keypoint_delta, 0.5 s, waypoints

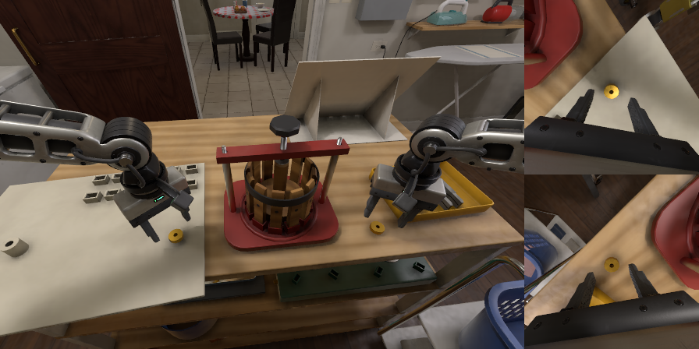R 272 406 286, 0 100 0, -92 0 38, 60. L -193 398 258, 0 100 0, -71 0 -70, 61. Base. Head 5 44. Camera 463, 0 70 72, 100 0 0

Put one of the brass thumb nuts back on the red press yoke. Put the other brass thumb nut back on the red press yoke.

R500510500495500502505500498 L500510500504500504496500496 B500500500 E501500
